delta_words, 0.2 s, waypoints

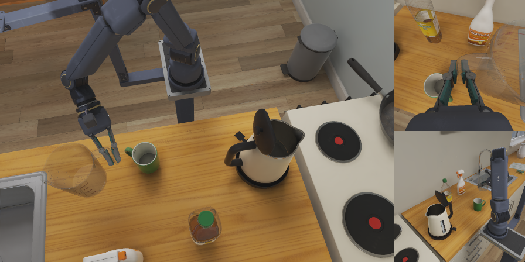R -223 720 255, 37 57 -73, -88 -3 -47, 8. Camera 921, 0 91 42, 100 0 0

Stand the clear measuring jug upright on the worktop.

R left 30 down 44 near 7 cw 2 close 8
